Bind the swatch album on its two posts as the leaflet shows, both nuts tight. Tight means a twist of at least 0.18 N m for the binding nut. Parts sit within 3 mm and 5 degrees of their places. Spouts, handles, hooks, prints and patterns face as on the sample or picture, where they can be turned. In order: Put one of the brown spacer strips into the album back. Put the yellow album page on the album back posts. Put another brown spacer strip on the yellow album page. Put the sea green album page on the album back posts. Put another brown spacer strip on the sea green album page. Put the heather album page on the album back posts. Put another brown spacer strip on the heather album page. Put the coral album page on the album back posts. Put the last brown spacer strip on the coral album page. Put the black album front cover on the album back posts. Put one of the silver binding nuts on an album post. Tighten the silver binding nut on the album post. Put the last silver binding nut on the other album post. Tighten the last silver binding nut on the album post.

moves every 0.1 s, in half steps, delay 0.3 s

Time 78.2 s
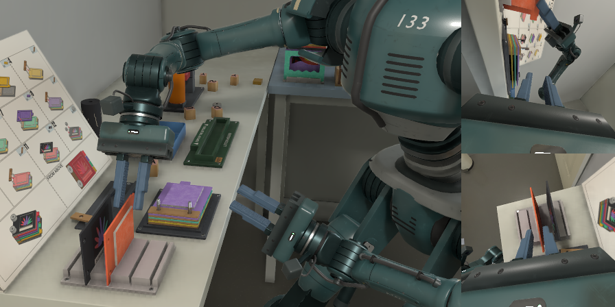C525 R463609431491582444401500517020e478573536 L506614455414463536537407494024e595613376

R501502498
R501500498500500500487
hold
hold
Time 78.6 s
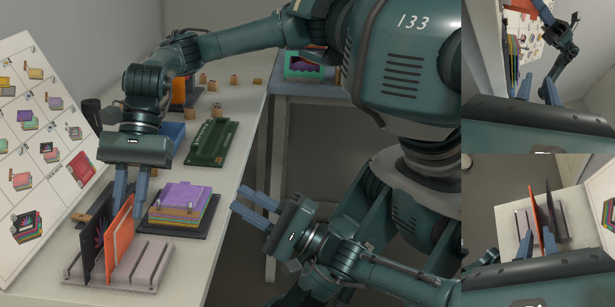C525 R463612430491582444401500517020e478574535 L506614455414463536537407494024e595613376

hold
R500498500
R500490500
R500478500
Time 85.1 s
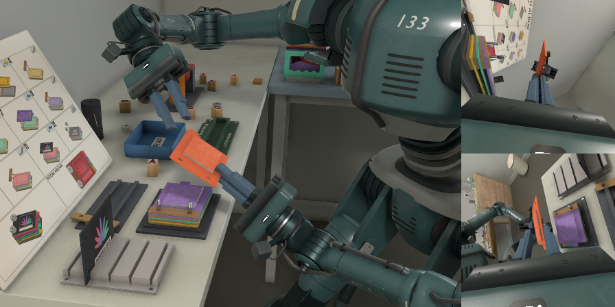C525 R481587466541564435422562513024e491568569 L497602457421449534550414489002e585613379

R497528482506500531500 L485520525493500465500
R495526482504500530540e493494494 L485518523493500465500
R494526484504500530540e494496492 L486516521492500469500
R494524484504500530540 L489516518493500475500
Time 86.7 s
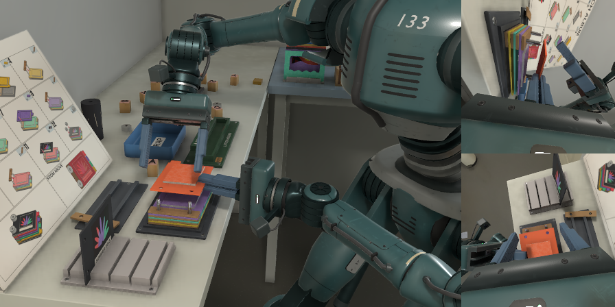C525 R478604456490582443401500516088e486571561 L491613467407499537501400500002e584615384

L499502496
L497502489500498500500
R491504504500502500500 L497504482501498498500
R477512508500506500500 L497504480501498498500
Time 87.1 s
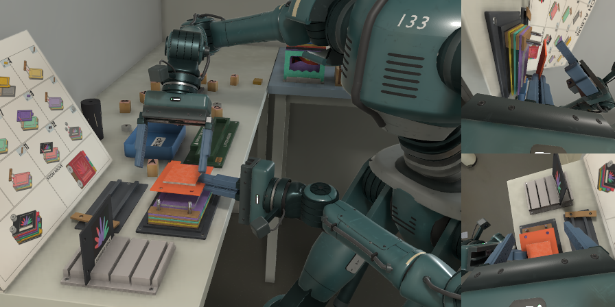C525 R478604456490582443401500516100e486571561 L491613467407499537501400500002e584615384

R454520514502510501500 L497504482
R434530519502514501500 L497504489500498500500
R416536524500518500500 L499504496
R409538526500520500500 L500506500
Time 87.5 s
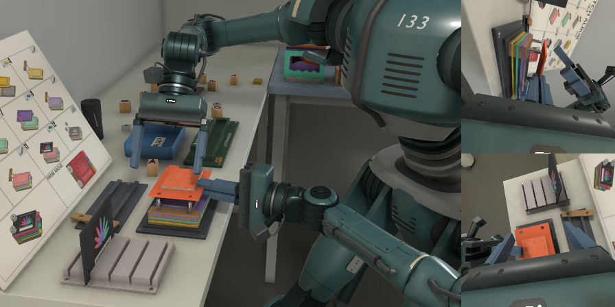C525 R474605457489582443402500519100e487571562 L490614463407500536500400500002e585614382

R423532524500518500500 L500508500501500498500
R441526517499514502500 L500510500499500496500
R464516510 L500512500498500491500
R482508505500504500500 L500512500499500489500
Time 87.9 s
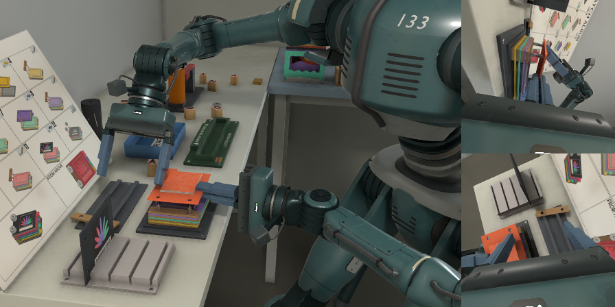C525 R457613462482582446405500532100e488572564 L490615462407500536500400500002e586614382

L500508500499500489500
R498500499 L500506500498500491500
hold
hold
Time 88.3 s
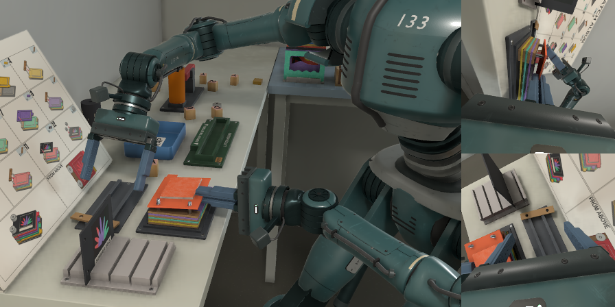C525 R450616464479582446407500537100e488573563 L490618462407506536493400501002e585613381

hold
L500500500500500500510
L500502500500500500507
hold
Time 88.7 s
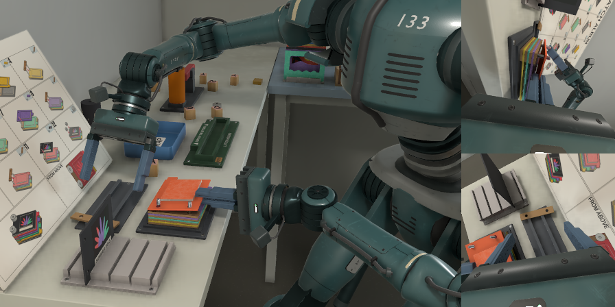C525 R450616463479582447407500537100e488573563 L490618462407509536491400502002e583612380

R495506488 L504502501
R489512474502498501500 L511500505
R482520453 L522500510
R478526440499496502500 L530498513
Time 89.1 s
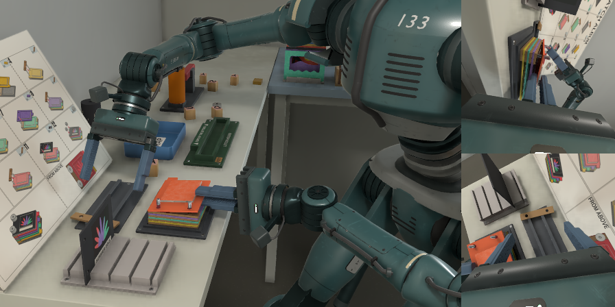C525 R450616463479582447407500537100e488573563 L490618462407509536491400502008e583612380

R480528446 L530498513
R485526465 L524498509501500502515
R492524483 L520498502502500507500
R497522495 L514496494501500513500
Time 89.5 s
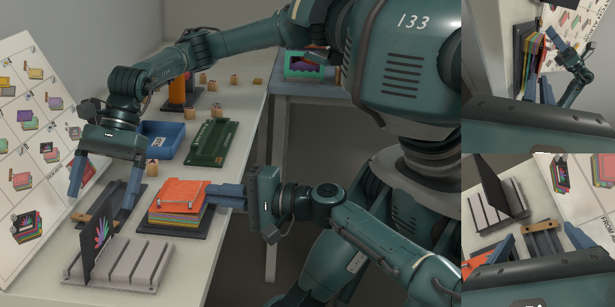C525 R446620453480582446406499535100e485577554 L495618464407509536491400502009e585613380

R500516500 L515494485503502520500
R499510502500500500487 L519494478504502528500
L522494475505500533500
L522494473505500535500
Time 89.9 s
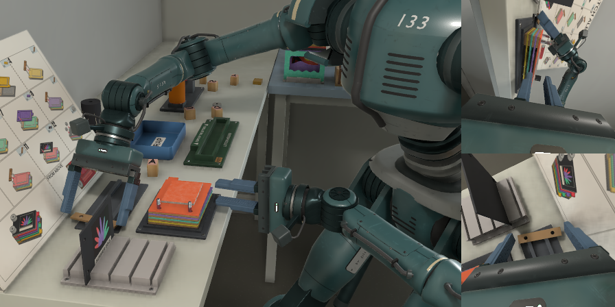C525 R444625449479582446406499535100e484580549 L499617464407502536498400500024e590615381

L522492473505502535500
L521490477504504530500
L515490483504502524500
R500498500 L512494489503500518500
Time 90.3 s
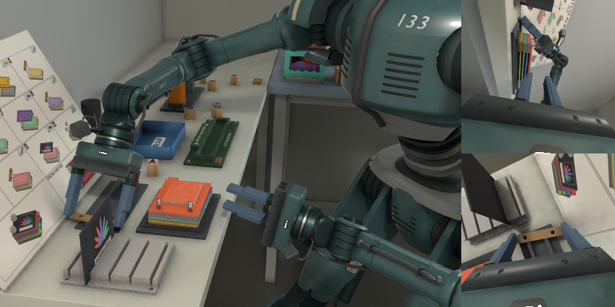C525 R444626450479582446406499535089e484580549 L503616458409479535522402497024e600617381

R500484500 L505498495502500509500
R502464499 L501498498
R508440500500498500500e490472506
R518426501
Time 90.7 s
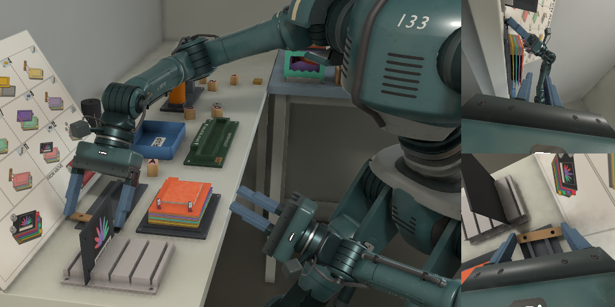C525 R444626450479582446406499535089e484580549 L506614455414463535537407494024e599615378

R541442503500494500500
R565470506500490500500
R587490510501486498500
R601498510501484498500
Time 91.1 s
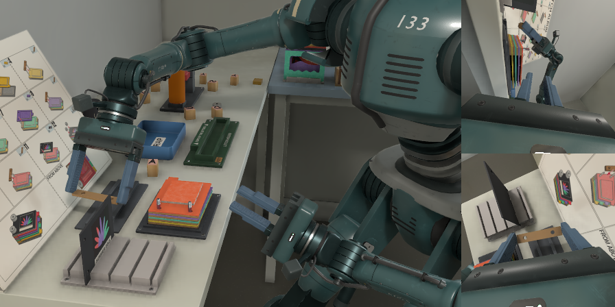C525 R447613450480582446406499534089e482575550 L506614455414463535537407494024e599615378

R601500510500484500500
R593502510500486500500
R571506508501488498500
R546510505501492498500
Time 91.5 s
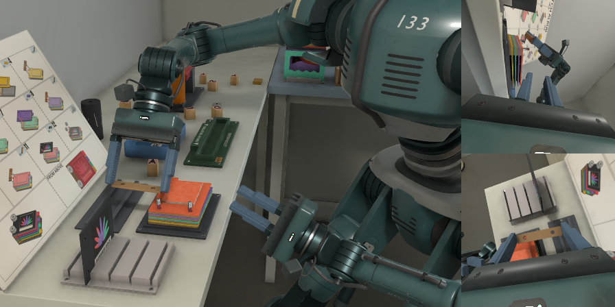C525 R466611452486582445403499524089e484574556 L506614455414463535537407494024e599615378

R522512502
R508512500
R502510501
R500506500
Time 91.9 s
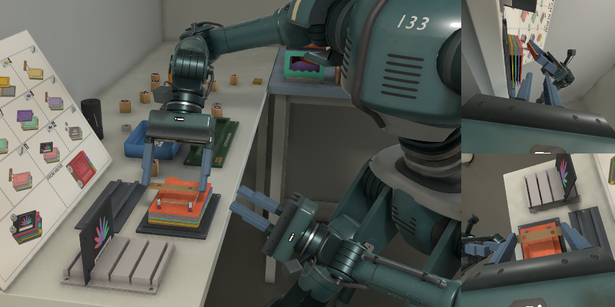C525 R480612453490582444401499517089e486575559 L506614455414463535537407494024e599615378

hold
hold
hold
R499500496
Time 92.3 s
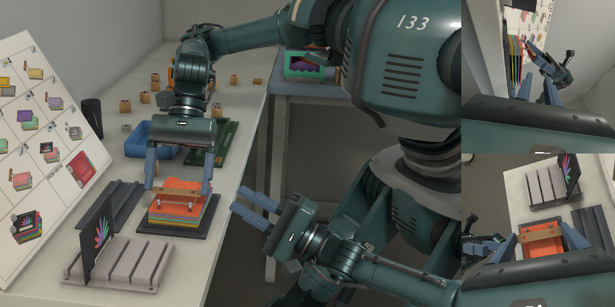C525 R480614454490582444401499517089e487576559 L506614455414463535537407494024e599615378

R497502489
R496504484
R495504482
R496502484
R498502491
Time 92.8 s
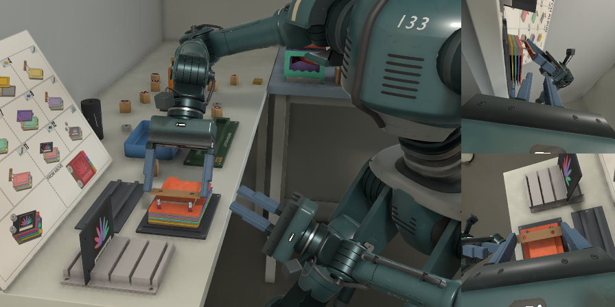C525 R480614452490582444401499516089e486576558 L506614455414463535537407494024e599615378

R499504498498500499500
R500506500
R500510500
R500516500
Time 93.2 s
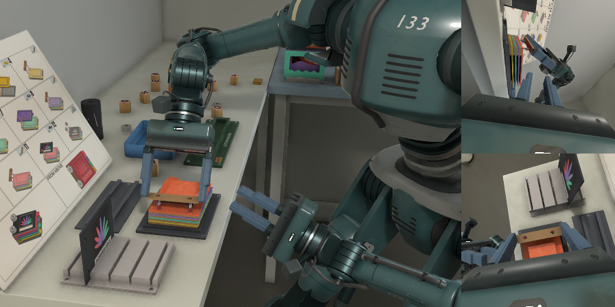C525 R479615449490582444401499516089e485577555 L506614455414463535537407494024e599615378

R500520500
R502518501
R502512501
hold
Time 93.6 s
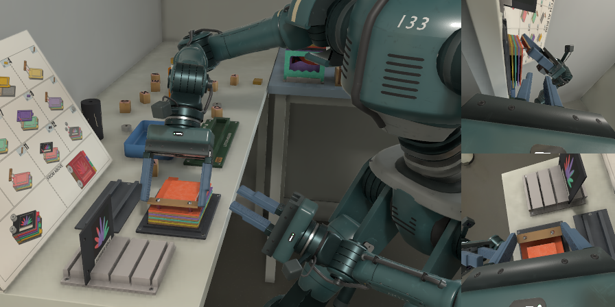C525 R479617449490582443401500517089e486578556 L506614455414463535537407494024e599615378

hold
R500502500502500501510
hold
hold
